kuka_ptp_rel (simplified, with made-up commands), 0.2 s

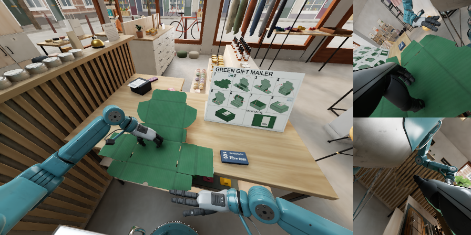R joints 23 53 -64 128 71 -30 -42, 252 -45 785, 1 40 -92, 5 92 40, 30, tips 55 104 75, 27 144 97, 4 154 102. L joints 35 38 -28 108 73 -81 -50, 449 176 838, 9 0 -100, -9 100 -1, 51, tips 15 -14 125, 21 -80 125, 4 -80 125. Torso joints 269. Base. Head 8 45. Camera 161 11 1327, 70 10 -70, 14 -99 0

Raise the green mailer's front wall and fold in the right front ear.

R: PTP_REL {A1 -1.06, A2 -3.64, A3 -3.62, A4 -6.75, A5 5.64, A6 5.50, A7 -10.45}
R: GRIP(29.3)
L: GRIP(52.0)
L: SET_thumb({thumb_x 0.0, thumb_y 0.1, thumb_z -1.4})
